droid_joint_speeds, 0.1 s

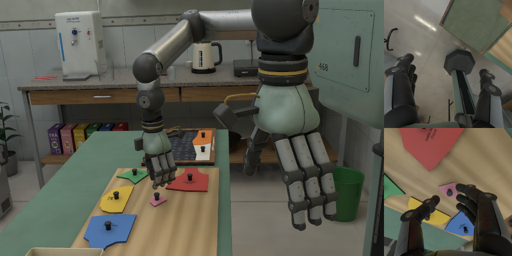R joints 91 48 -108 102 -73 -2 33, 506 -271 76, -1 0 -100, -35 94 0, 32, tips 0 -26 145, 23 24 147, 0 24 146, -23 24 147. L joints 147 53 -132 126 -78 29 -108, 422 297 315, 0 0 -100, 14 -99 0, 126, tips 0 76 145, 23 -74 147, 0 -74 147, -23 -74 147. Torso joints 739. Base. Camera 650 735 570, -23 -92 -33, -97 26 -4

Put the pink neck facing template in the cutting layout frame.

[-0.11, -0.10, -0.01, -0.11, 0.08, -0.06, -0.01, 0.74, 0.000, 0.000, 0.000, 0.000, 0.000, 0.000, 0.000, 0.000, 0.000, 0.000, 0.000, 0.000, 0.00, 0.01, -0.01, 0.00, 0.00, 0.00, -0.01, 0.00, 0.000, 0.000, 0.000, 0.000, 0.000, 0.000, 0.000, 0.000, 0.000, 0.000, 0.000, 0.000, 0.000, 0.000, 0.000, 0.00]
